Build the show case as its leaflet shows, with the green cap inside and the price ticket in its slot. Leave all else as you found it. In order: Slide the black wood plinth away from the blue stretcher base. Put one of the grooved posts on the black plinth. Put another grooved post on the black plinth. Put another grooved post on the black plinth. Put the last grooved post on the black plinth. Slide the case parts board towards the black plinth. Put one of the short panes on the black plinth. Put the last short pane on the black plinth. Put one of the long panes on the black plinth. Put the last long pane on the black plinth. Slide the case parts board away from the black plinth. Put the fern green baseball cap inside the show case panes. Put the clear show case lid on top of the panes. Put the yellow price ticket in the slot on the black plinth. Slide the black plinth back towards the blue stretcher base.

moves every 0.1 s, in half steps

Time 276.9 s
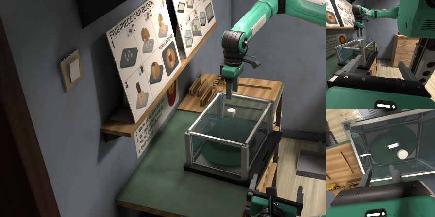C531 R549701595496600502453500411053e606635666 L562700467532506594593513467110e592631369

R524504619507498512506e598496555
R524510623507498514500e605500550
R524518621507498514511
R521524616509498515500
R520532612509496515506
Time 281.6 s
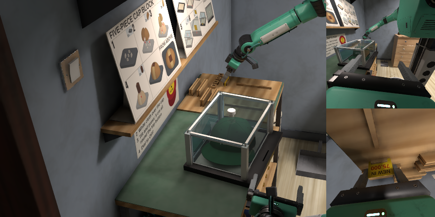C531 R555744709455587519461500408069e659648682 L562700467533506594593513467110e592631369

R502498500500500500490
hold
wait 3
R502484499
R501468496
R503460486
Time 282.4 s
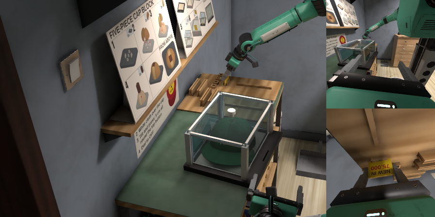C531 R555741709455587519461500408069e660647682 L562700467533506594593513467110e592631369

R507462473
R510460451
R509452428
R510446408
R512444392
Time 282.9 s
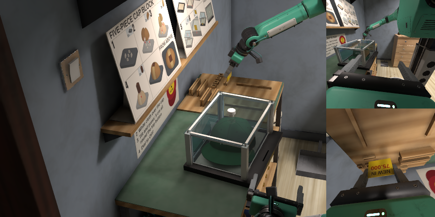C531 R557729694454587519461500408069e668644683 L562700467533506594593513467110e592631369

R511442385500502500500
R508444383
R504446382e487486503
R500446383498502500500e473490502
R496446382e458494502
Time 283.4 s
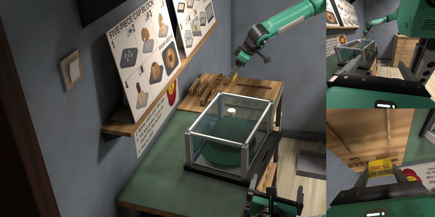C531 R559714663454587520459500409069e668641683 L562700467533506594593513467110e592631369

R492448381e444492503
R488450380500502500500
R485454383
R485460385500502500500
R488464390
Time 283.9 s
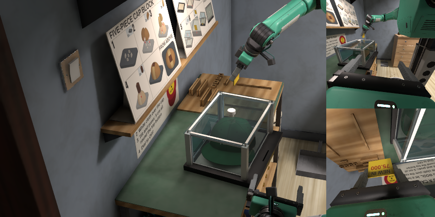C531 R556702631455587521457500410069e648640682 L562700467533506594593513467110e592631369

R494470389500502500500e396488481
R501474385e388486471
R513478380500502500500e383488463
R522484376e380494452
R533490374500502500500
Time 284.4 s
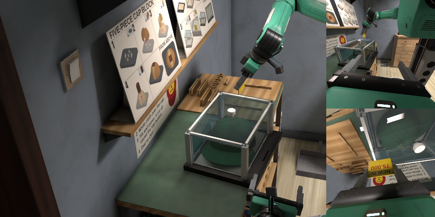C531 R557695600455587522456500410069e618637673 L562700467533506594593513467110e592632369

R540498378
R543502381
R547512384498502500500e379500396
R549520393e389488389
R546528404e404466380
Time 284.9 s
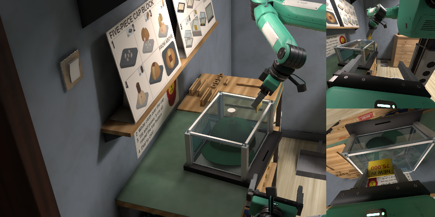C531 R569697568456587523454500411069e585636647 L562700467533506594593513467110e592631369

R540542421e423464386
R532552438500502500500e439492403
R523566458
R514578477
R505590497
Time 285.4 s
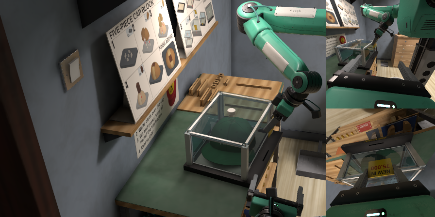C531 R576713553456587524453500412069e570639624 L562700467533506594593513467110e592631369

R497592512
R494582517
R491568518
R494554517
R497542514e513536514
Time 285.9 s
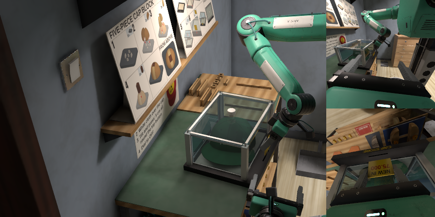C531 R574734557456587523453500412069e572651626 L562700467533506594593513467110e592631369

R498526508e513534514
R499512504
R501504502
hold
hold
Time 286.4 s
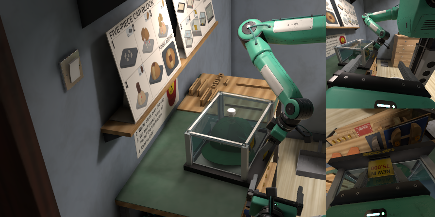C531 R573738558456587523453500412069e574656628 L562700467533506594593513467110e592631369

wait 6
R501498502
hold
hold
R504500501
hold
hold
R501502502500502500500
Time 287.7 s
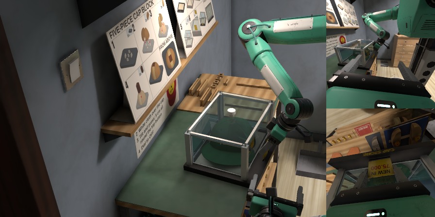C531 R573738558456587523453500412069e574656628 L562700467533506594593513467110e592631369

R500506502
R500508502
R502510500
R504510501
R503508503
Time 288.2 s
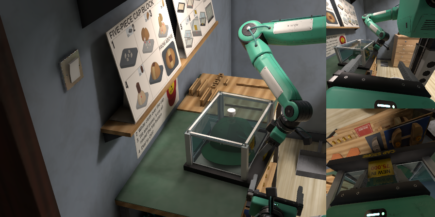C531 R573741558457587524452500412069e574657628 L562700467533506594593513467110e592631369

R501508502
R501508502
R502508500
R502508500
R502508500
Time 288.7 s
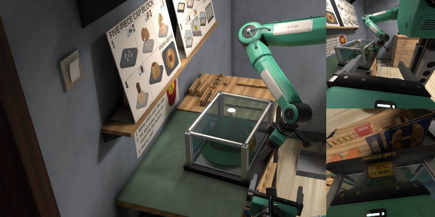C531 R573743558457587524452500412069e574659627 L562700467533506594593513467110e592631369

R504508501
R503508503
R501506502
R502498500
hold
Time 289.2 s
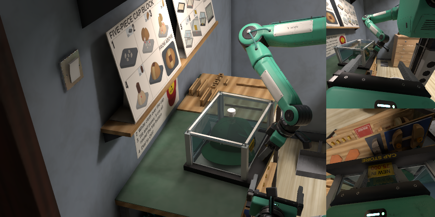C531 R573745558456587524452500412069e574660627 L562700467533506594593513467110e592631369

hold
hold
hold
hold
R501500502500500500517
hold
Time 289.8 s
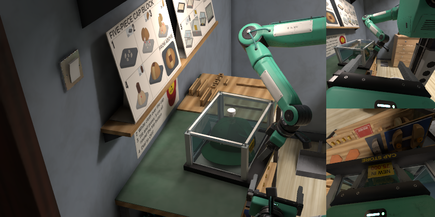C531 R573745558457587524452500412086e574660627 L562700467533506594593513467110e592631369

hold
hold
hold
hold
R506480499
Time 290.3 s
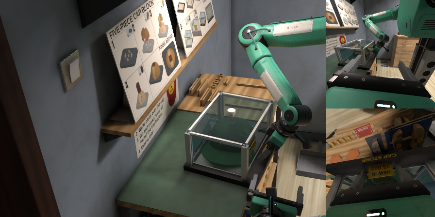C531 R573744558457587524452500412086e574660627 L562700467533506594593513467110e592631369

R511462497
R512450493
R514450487
R517462480499500498500
R521480472499500498507
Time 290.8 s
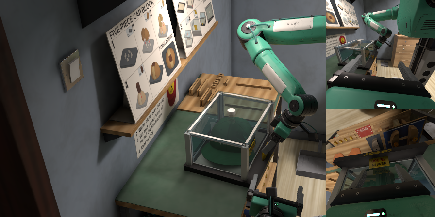C531 R576733554457588523453500412088e572655626 L562700467533506594593513467110e592631369

R527504472
R534526477498500500507
R539548491499500498500
R539562501497500497500
R527558509
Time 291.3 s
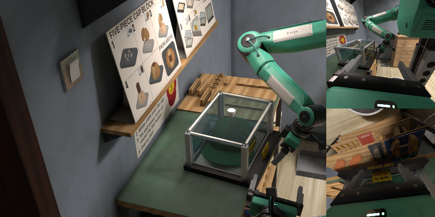C531 R585744551459589522452499412100e572664619 L562700467533506594593513467110e592631369

R512542511
R502524509
R497510505
R497502503
hold
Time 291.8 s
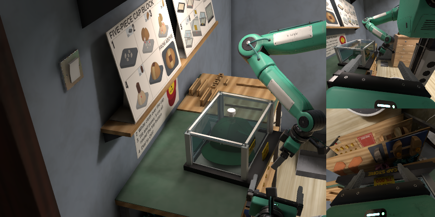C531 R585749552459589521452499412100e573667620 L562700467533506594593513467110e592631369

hold
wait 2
R493508504
R484514508
R479512511
R477504511
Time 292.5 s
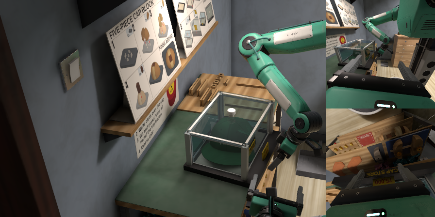C531 R582751553459589522452499412100e574667622 L562700467533506594593513467110e592631369

R472500512
R463500516
R456500522
R455500524
R455498524
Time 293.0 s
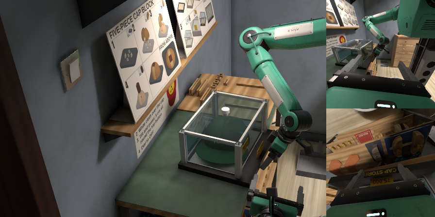C531 R574751556460589521453499412100e574662626 L562700467533506594593513467110e592631369

R456498522
R456498522
R456498522
R456498522
R455498524
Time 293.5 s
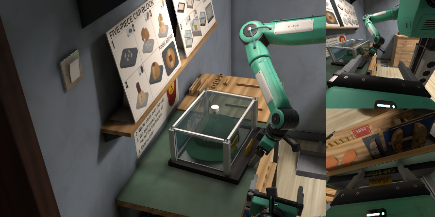C531 R565751560460589521453499412100e575658630 L562700467533506594593513467110e592631369

R457498523
R462498520
R471498516
R481498512
R485498509
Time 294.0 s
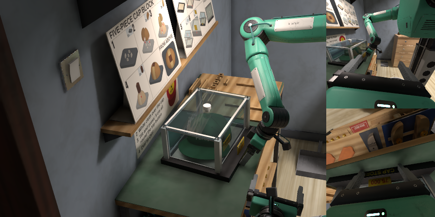C531 R558751563460589521453499412100e576655632 L562700467533506594593513467110e592631369

hold
hold
hold
R494484507
R503464503
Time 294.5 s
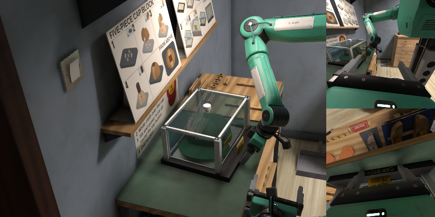C531 R558749563460589521453499412100e576655632 L562700467533506594593513467110e592631369

R515446497
R527434490
R535422484
R538420480
R538420480
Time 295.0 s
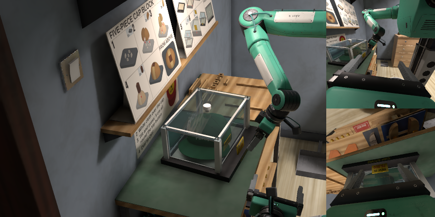C531 R566730559459589521453499412100e575645632 L562700467533506594593513467110e592631369

R535424482
R528440486
R521458491
R514476495
R507486498
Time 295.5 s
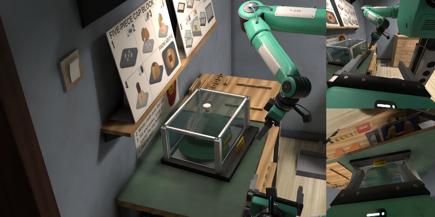C531 R571718556459589521453499412100e573638630 L562700467533506594593513467110e592631369

R504494501
hold
hold
hold
hold
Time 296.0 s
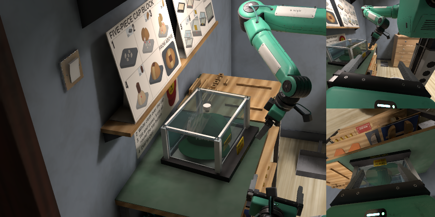C531 R571718556459589522453499412100e573638630 L562700467533506594593513467110e592631369

R502498500
hold
hold
hold
hold
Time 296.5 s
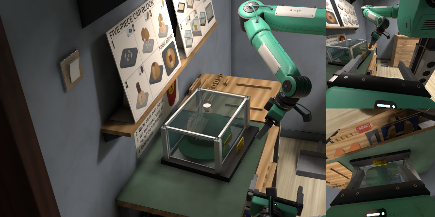C531 R571718556459589522453499412100e573638630 L562700467533506594593513467110e592631369

done
